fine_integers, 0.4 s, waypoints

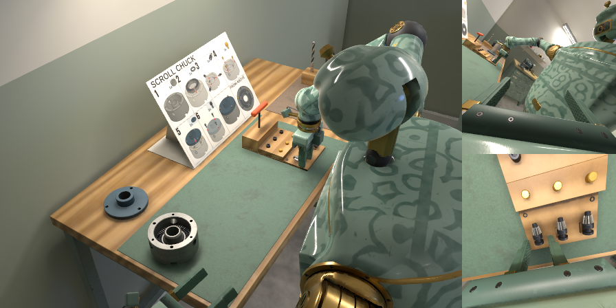R 282 -504 25, -1 0 -100, -17 -99 0, 35. L 300 109 175, -41 -89 21, -75 46 47, 110. Base. Camera 51 568 897, 32 -72 -62, -92 -39 -2
28235,-50353,2550,-31292,2639,118,3549,30021,10910,17493,10053,-9376,5299,11000,0,0,0

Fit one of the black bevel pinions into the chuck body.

28247,-50369,2536,-31301,2631,119,231,30038,10922,17484,10055,-9375,5297,11000,-2,-9,0
